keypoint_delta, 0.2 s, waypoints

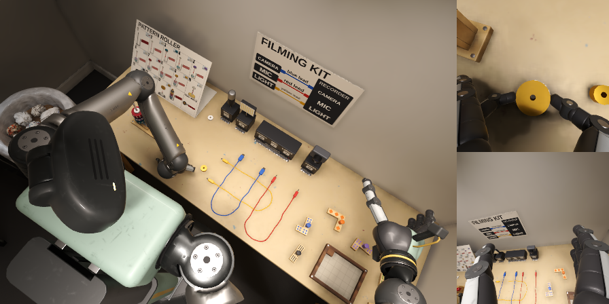R 407 618 147, 39 39 83, 85 20 -49, 126, tips 0 -75 145, 23 74 147, 0 74 147, -23 74 147. L -163 1207 462, 9 89 45, 94 8 -33, 50, tips 0 35 131, 23 -99 132, 0 -33 132, -23 -103 129. Base. Camera 1217, 4 92 39, 100 -4 0

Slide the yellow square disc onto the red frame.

R500500500500500499500500499 L499501500487500504515502494t500499504i500497497m500502501r500501501 B500500500
